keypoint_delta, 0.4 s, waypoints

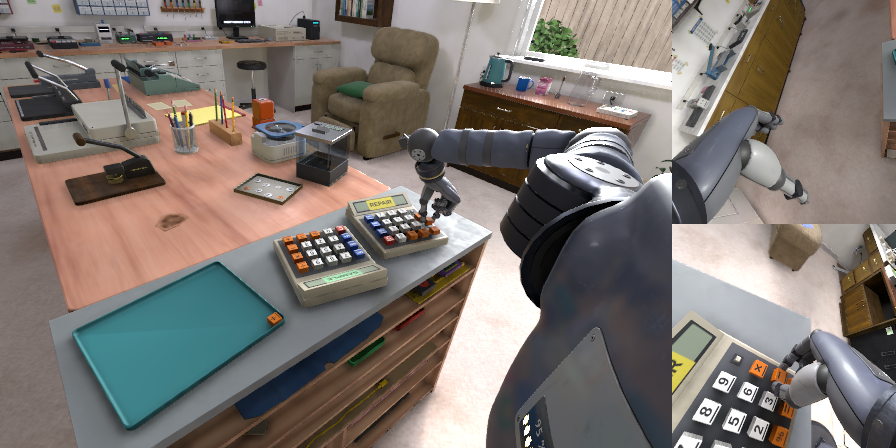R 271 482 787, -15 99 -5, 93 16 33, 7, tips 14 30 124, 15 61 125, 7 45 63, -10 43 56, -22 42 51. L -257 240 -26, 0 100 0, 98 0 -19, 96, tips 15 12 123, 21 -106 124, 4 -106 125, -13 -107 122, -28 -104 102. Base. Camera 534, 3 55 84, 100 -6 0

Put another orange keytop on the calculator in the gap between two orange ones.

R500505500495498499503500502t499498500i499502500m500500500r500500499l500500500 L499500500 B500500500
